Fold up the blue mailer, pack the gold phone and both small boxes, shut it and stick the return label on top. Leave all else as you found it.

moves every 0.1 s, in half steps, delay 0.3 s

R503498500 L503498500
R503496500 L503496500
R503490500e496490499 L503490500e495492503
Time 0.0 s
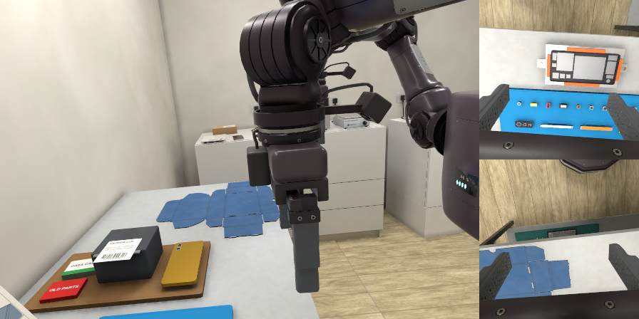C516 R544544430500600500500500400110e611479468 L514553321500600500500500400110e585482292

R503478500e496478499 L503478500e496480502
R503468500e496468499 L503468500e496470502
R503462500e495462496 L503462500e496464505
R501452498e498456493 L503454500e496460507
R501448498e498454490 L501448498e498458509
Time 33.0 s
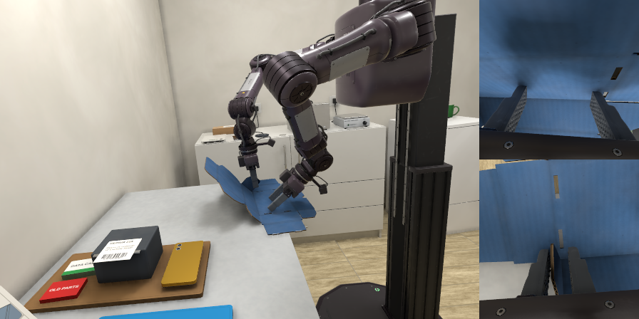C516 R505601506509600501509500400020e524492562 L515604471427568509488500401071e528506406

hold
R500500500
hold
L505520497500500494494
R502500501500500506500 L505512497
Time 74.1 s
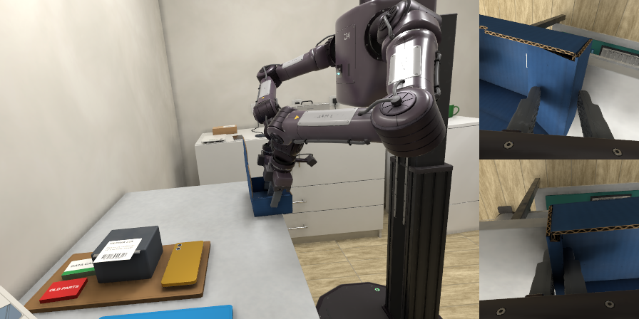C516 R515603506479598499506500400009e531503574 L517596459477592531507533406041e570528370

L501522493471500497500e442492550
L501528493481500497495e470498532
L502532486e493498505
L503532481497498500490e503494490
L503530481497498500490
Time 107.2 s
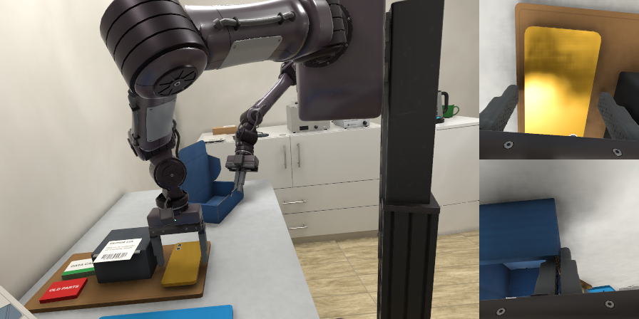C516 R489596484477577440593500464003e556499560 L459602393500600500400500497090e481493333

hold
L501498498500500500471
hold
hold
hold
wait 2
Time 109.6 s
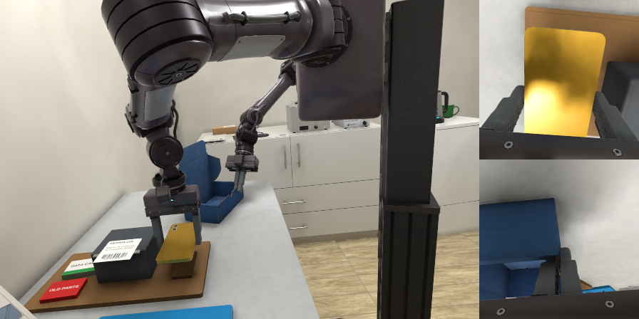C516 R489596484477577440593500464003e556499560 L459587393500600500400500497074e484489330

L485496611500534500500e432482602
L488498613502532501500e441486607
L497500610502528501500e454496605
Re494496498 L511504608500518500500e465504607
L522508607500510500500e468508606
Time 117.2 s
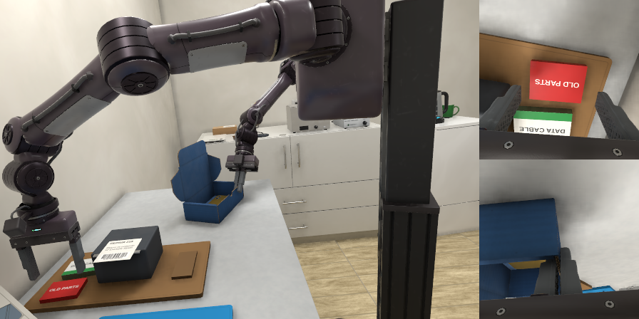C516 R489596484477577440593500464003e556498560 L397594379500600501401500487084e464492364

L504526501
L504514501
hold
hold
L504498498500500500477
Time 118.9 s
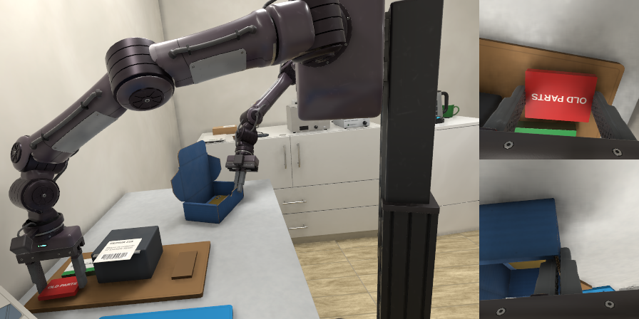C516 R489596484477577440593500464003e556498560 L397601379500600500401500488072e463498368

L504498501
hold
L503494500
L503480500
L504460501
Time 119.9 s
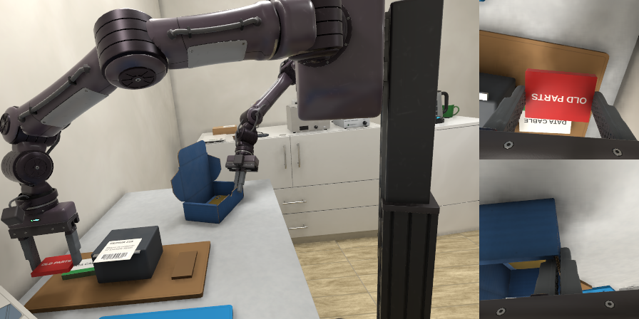C516 R489596484477577440593500464003e556498560 L397586380500600500401500488072e464489362

L569492555501464498500
L570498556498462499500
L570500559500460500500
L572500558501460498500
L570498556501462498500e499502502
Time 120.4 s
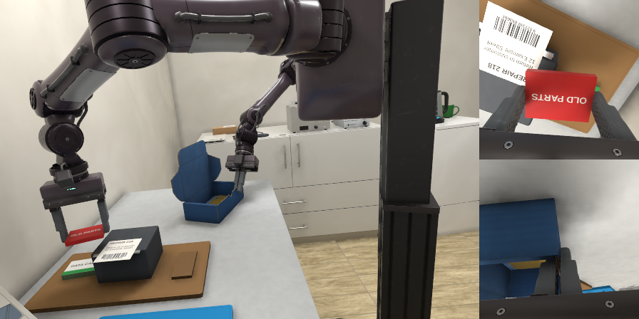C516 R489596484477577440593500464003e556498560 L412578391500600500408500461072e468483351

L569498558500462500500e495492512
L570498559500462500500e492492519
L570498559501460498500e490496521
L572498558501460498500
L572500558500462500500
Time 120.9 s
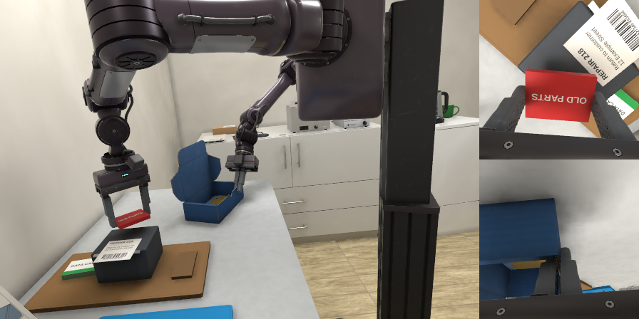C516 R489596484477577440593500464003e556498560 L430578407500600500428499430072e469484349

L569500564500462500500
L565504575501468498500
L559508589501478498500
L550512599500490500500e474512596
L541514603e479512605
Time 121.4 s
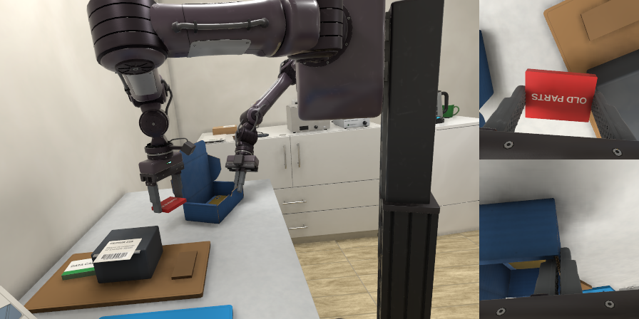C516 R489596484477577440593500464003e556498560 L447578422500600500455500411072e466485356

L537514605e488516605
L537514605e496518607
L536514603e505516606
L534516599e513520600
L529532577e517526582
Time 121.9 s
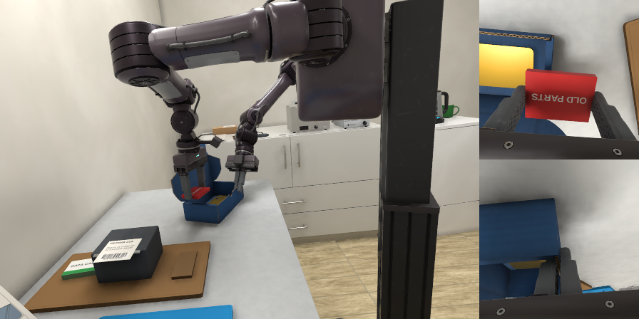C516 R489596484477577440593500464003e556499560 L461582452500600500464500407072e461489380

L520546551e517526561
L511556525e514536533
L502556504e511542512
L500546497
L500536497
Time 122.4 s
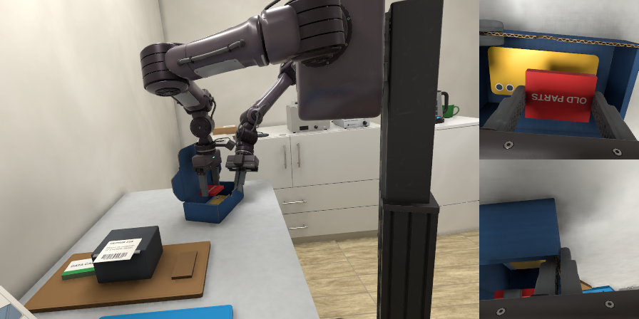C516 R489596485477577440593500464003e556498560 L468591474500600499464500407072e464495404

L503528497
L503522497500498500516
L500512497
L500502497
hold
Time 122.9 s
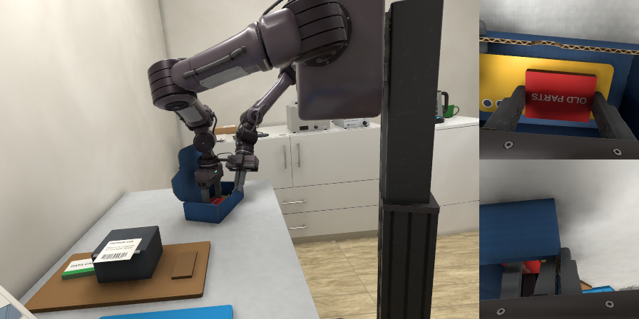C516 R489596485477577440593500464003e556498560 L468602474500600500464500407072e466503407

hold
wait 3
L500498494
hold
L500500497
hold
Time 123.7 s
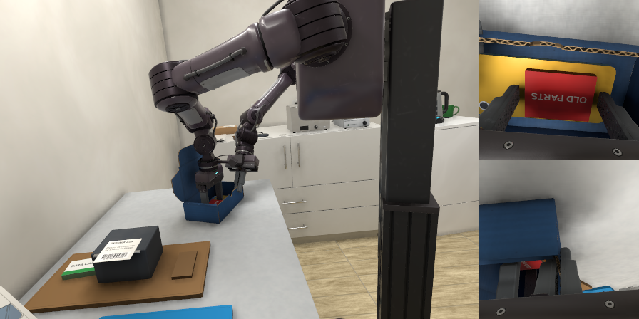C516 R489596485477577440593500464003e556498560 L468603474500600500465500406088e467504407

hold
L501482496
L501464496
L501438498
L501422496
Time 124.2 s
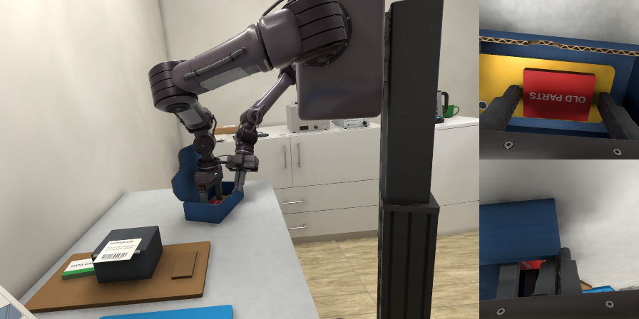C516 R489596485477577440593500464003e556498560 L468603474500600500465500406088e466504407

L495430478500496500500e486462473
L490450455500492500500e485468456
L480464428500486500500e484476432
L476472407500482500500e486468417
L476476398500482500500e492466407
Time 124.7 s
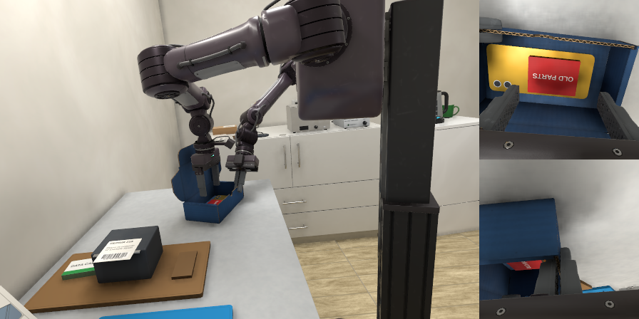C516 R489596485477577440593500464003e556498560 L467587470500600500467500406088e464496402

L474476397498482499500e499476408
L467478402498480499500e508482407
L462482405500480500497e514488409
L445486417500484500500e515486429
L427492428498486499500
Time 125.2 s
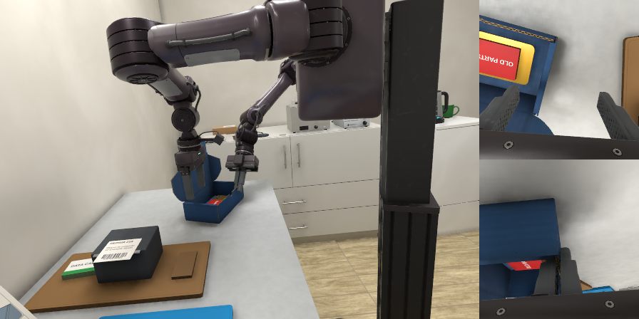C516 R489596485477577440593500464003e556498560 L460579445500600500483500401088e461488378

L414494438500486500494
L414498441500488500495
L413498442500488500500
L413498442499488502497
L413498442499488502500
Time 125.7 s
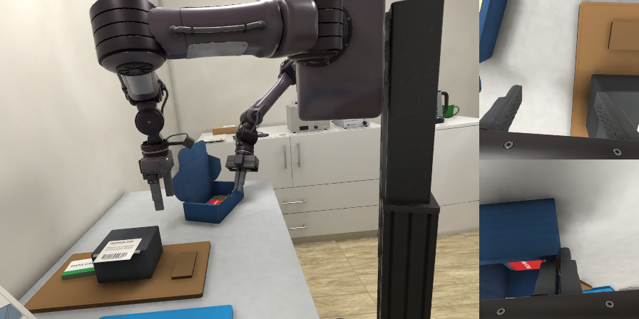C516 R489596485477577440593500464003e556498560 L444577427500600500497500400082e465485360

L414498441500488500500e494494510
L414498441500488500500
L414498443499488502496
L422506447499488502500
L431520452500490503500
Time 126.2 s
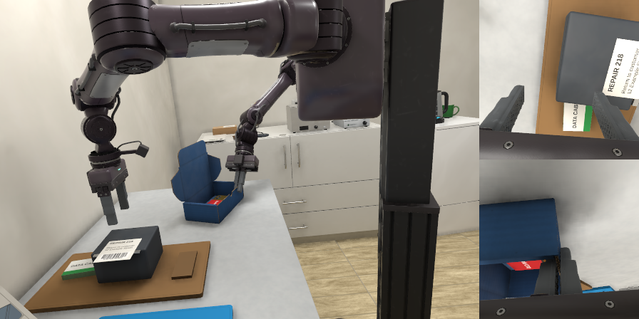C516 R489596484477577440593500464003e556498560 L417577409501600500509500400077e465484358

L456548468500494503500
L482570485
L497564495499498502500
L503542500
L503520503
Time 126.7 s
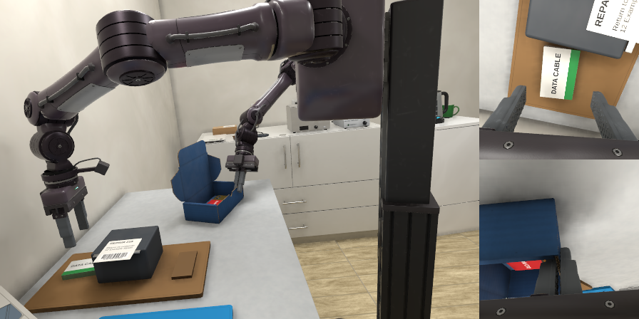C516 R489596484477577440593500464003e556498560 L399584397501600500518500402073e463488367

hold
hold
hold
hold
hold
L506498502
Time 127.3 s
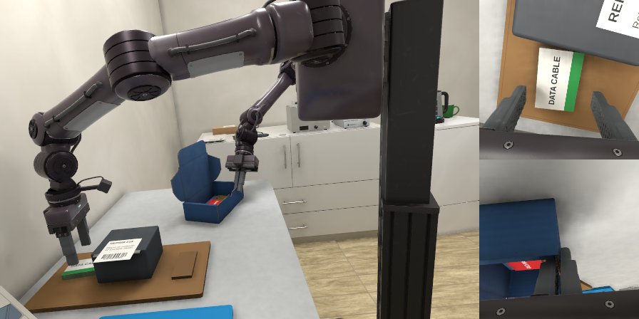C516 R489596484477577440593500464003e556498560 L398593397500600500518500402073e462494371

hold
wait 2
L506514500500504500500
L506530500500506500500
L506536500500506500500
L504534501500504500500
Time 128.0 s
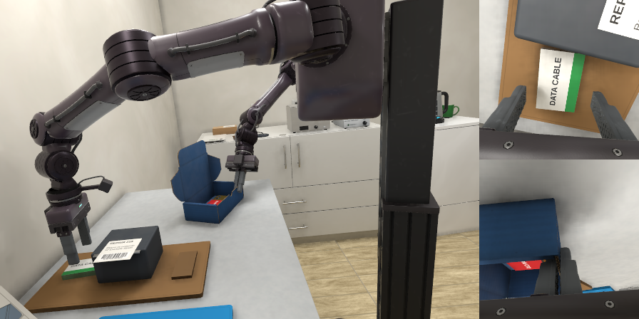C516 R489596484477577440593500464003e556498560 L398593397500600500518500402073e462494370

L506532500
L506526500
L504514498
L503502500
hold
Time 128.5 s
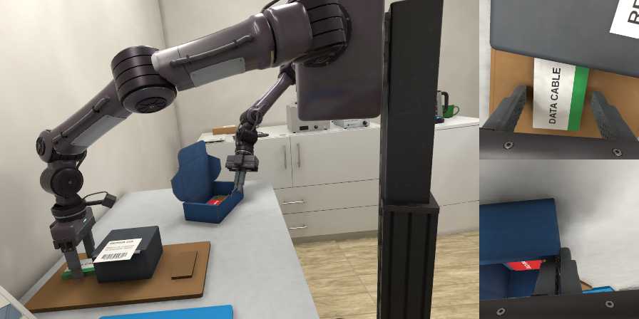C516 R489596484477577440593500464003e556498560 L399603397500600500514500401073e463500375

hold
L504498498500500500470
hold
L506498500
hold
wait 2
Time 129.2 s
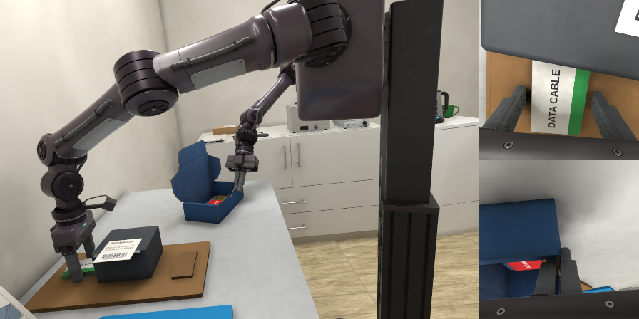C516 R489596484477577440593500464003e556498560 L399604397500600500514500401073e463501376

hold
hold
L503496500
L503488500
L506478500e496484499
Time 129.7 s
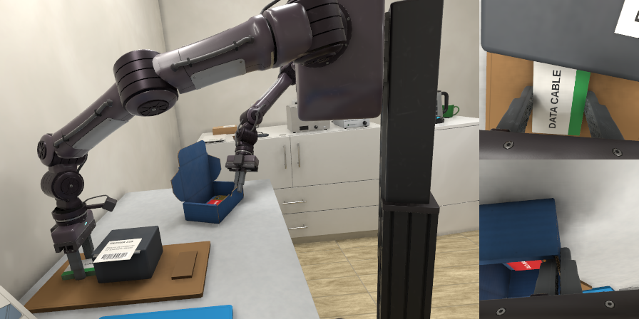C516 R489596484477577440593500464003e556498560 L399604397500600500514500401054e463501376

L506464500
L504458498
L504470498
hold
hold
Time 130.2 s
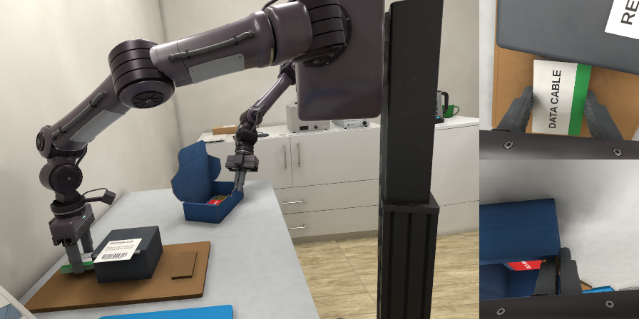C516 R489596484477577440593500464003e556498560 L399599397500600500514500401054e462498373

hold
L503482500
L503462500
L504434501
L507416501500504500500
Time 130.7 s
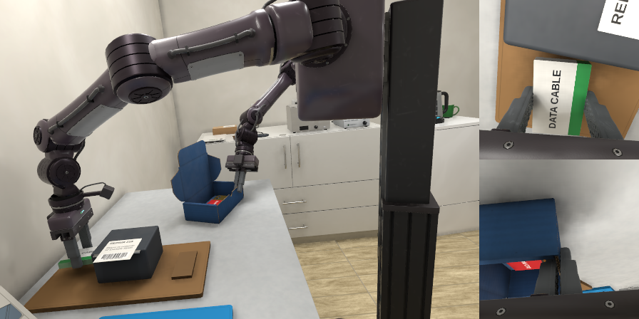C516 R489596484477577440593500464003e556498560 L399596397500600500514500401054e462496372

L515428504500512500500
L525456511498522499500
L531480513498530499500e499480492
L536494517500536500500
L537498518500538500500
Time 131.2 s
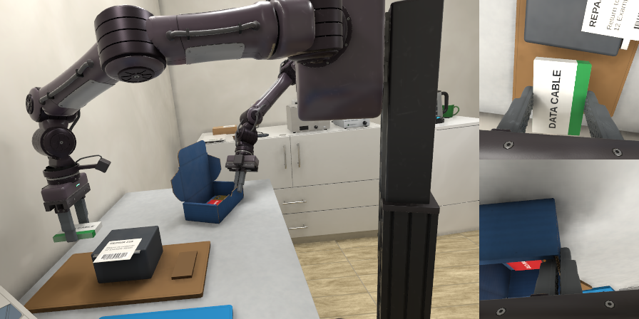C516 R489596484477577440593500464003e556498560 L401579398500600500508500400054e463487365

L537498518501538498500
L536498517501538498500
L536498517500536500500
L537498518500536500500
L537498518500538500500
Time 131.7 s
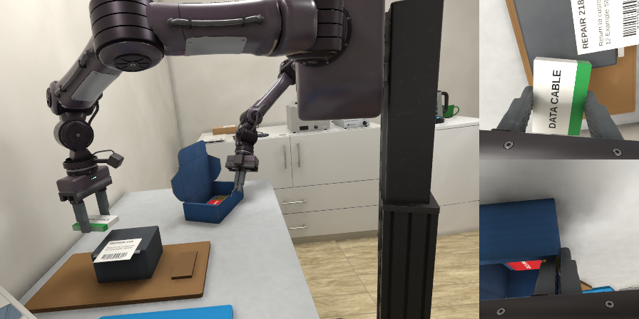C516 R489596484477577440593500464003e556498560 L410578403501600500474500404054e465483360

L537498518500538500500
L536498520500538500500e500488500
L537498518500538500500
L537498518500536500500
L536498517501536498500
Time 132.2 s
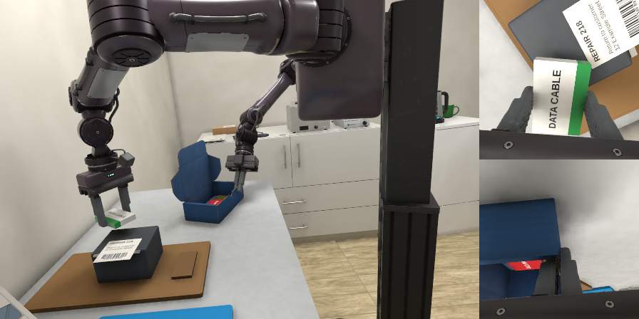C516 R489596484477577440593500464003e556498560 L419578408500600500441500419054e466482357

L536498517501538498500
L536498517500538500500
L536498517500538500500
L536498520500536500500
L536498520500536500500e497492510
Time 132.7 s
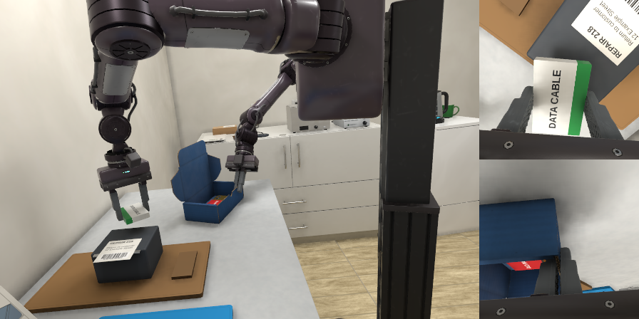C516 R489596484477577440593500464003e556498560 L427578412501600500419501442054e466480356

L536498517500538500500e497490510
L536498517500538500500e498492506
L537500518500538500500e497494510
L537500518500536500500
L536498517500536500500
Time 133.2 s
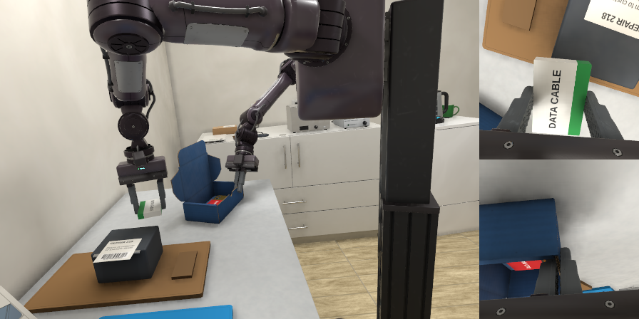C516 R489596484477577440593500464003e556498560 L438578418501600500402500478054e466478357

L536498517500538500500
L537498518500538500500
L536500522500536500500
L537502539500532500500
L542506562500524500500e483500554
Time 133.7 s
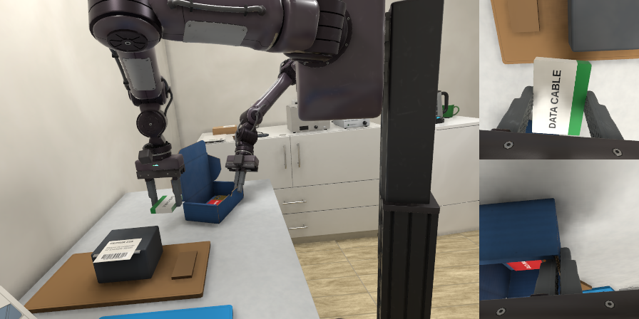C516 R489596484477577440593500464003e556498560 L447578423500600500401500514054e466477359

L541510582500514500500e481502578
L537514596e483512595
L537514602e487518599
L537514602e496520601
L537514602e503520599
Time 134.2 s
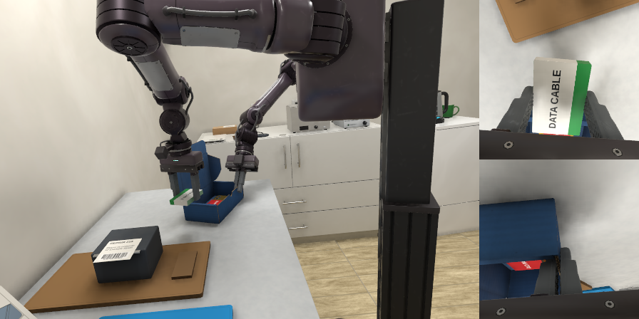C516 R489596484477577440593500464003e556498560 L457580439500600500407500536054e462476371

L535516598e511526598
L530524585e513526587
L524534565e516530571
L513546534e514530546
L505554509
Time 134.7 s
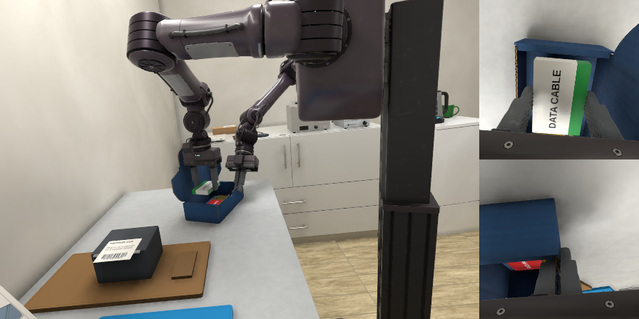C516 R489596485478577440593500464003e556498560 L467585467500600499407501536054e462482398

L500546497
L501534496
L501526496
L500520497
L501512498
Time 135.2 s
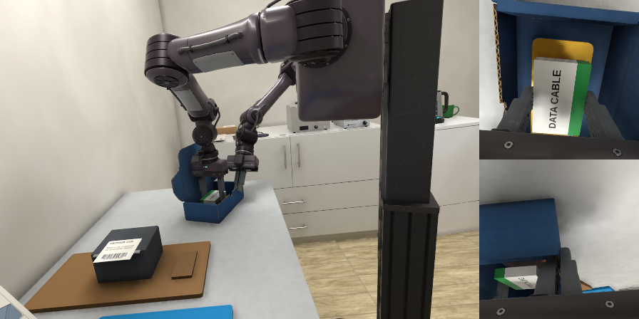C516 R489596485478577440593500464003e556498560 L469597474500600500407501536054e465490410

hold
hold
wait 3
L498498496
hold
hold
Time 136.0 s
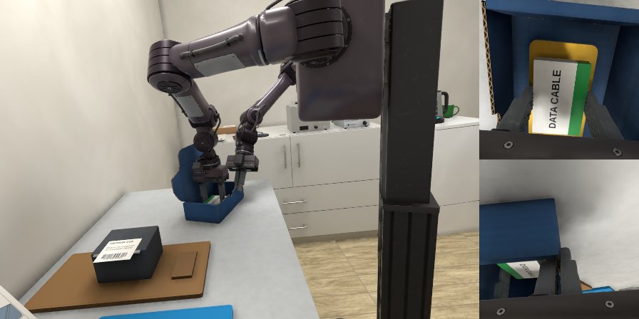C516 R489596485477577440593500464003e556498560 L469601474500600500407500536054e466493410

hold
L501500496500500500516
hold
hold
L501498498
hold
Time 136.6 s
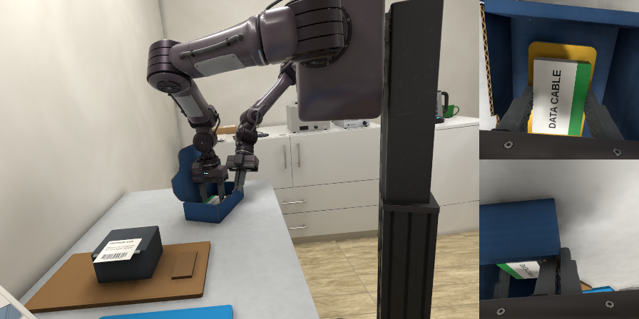C516 R489596485477577440593500464003e556498560 L469601473500600500407500536054e466493410

hold
L501490498
L500472497
L501450496
L501430493
L495432478507500498495
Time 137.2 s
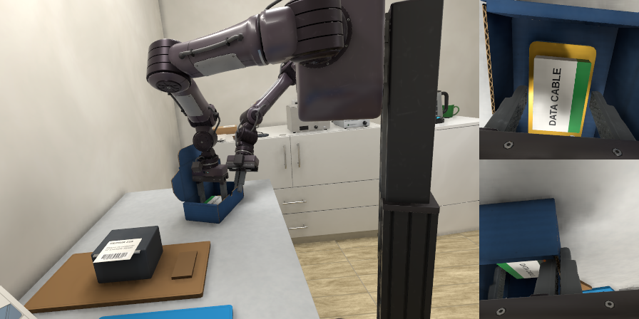C516 R489596485477577440593500464003e556498560 L469601473500600500407500536070e466493410

L486456449512500495500e479470417
L478476421516500493489e480480384
L473484404521500491500e489488358
L473486399525500489485e505494342
L473486396526500491500
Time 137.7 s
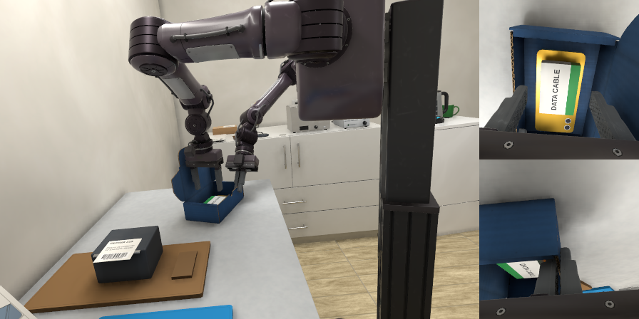C516 R489596485478577440593500464003e556498560 L466585466502600506407500536070e462484398

L466488414527500489494
L450490445532500487500
L433496477533500486496
L425498502536500486500
L422498515537500487496
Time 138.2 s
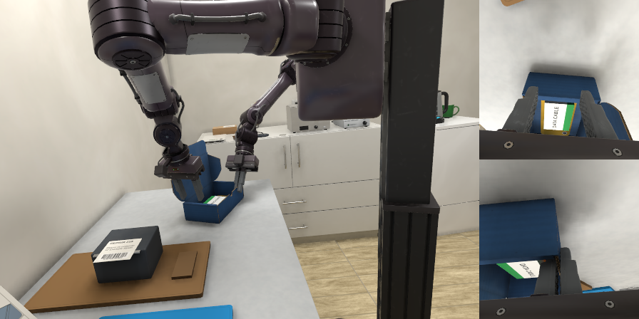C516 R489596485477577440593500464003e556498560 L457582441512595530407500536047e465483358

L423498517536498486500
L438496524532498487500e486524530
L462496539525500492500
L488496548515500497500
L507498545
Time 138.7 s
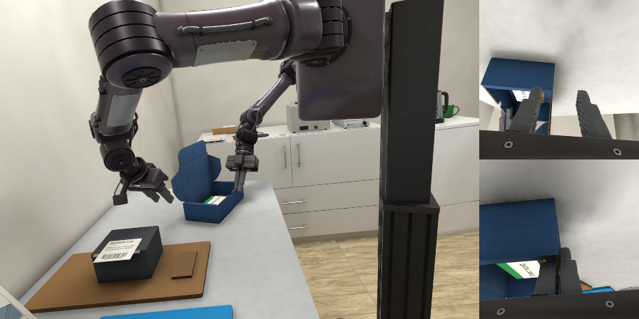C516 R489596484477577440593500464003e556498560 L436581443523577559406501535039e468490351

L511498530
L507498514
hold
hold
hold
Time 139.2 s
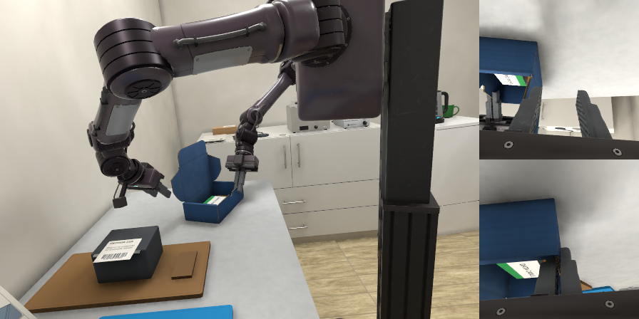C516 R489596484477577440593500464003e556498560 L434581453525571566407500536039e466493358

hold
hold
L504500501
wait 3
L518496494
L535496493
L546498492
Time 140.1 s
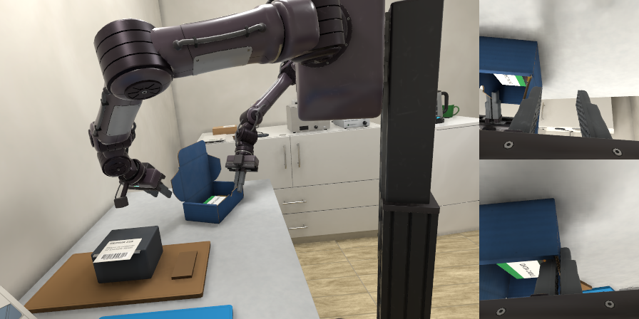C516 R489596484477577440593500464003e556498560 L434581453525571566407500535039e466494358

L551500496
L548500512
L541498532
L525492547
L513488553501500498500
